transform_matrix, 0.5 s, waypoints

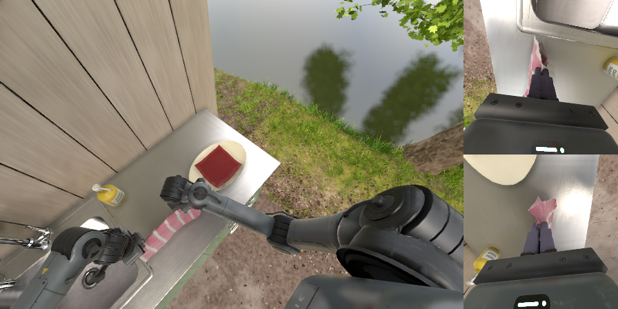R 479 -68 167, 9 0 -100, -100 0 -9, 7. L 481 145 168, 9 0 -100, 100 -2 9, 2. Base. Camera 205 -49 916, 34 -37 -87, -74 -67 0
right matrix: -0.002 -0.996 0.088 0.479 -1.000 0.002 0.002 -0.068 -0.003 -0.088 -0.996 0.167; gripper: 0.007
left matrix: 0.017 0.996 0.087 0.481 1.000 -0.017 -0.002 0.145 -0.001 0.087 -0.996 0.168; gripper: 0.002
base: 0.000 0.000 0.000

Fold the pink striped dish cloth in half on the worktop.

right matrix: 0.000 -1.000 0.002 0.502 -1.000 0.000 0.001 -0.068 -0.001 -0.002 -1.000 0.185; gripper: 0.006
left matrix: 0.015 1.000 -0.001 0.505 1.000 -0.015 -0.002 0.145 -0.002 -0.001 -1.000 0.185; gripper: 0.004
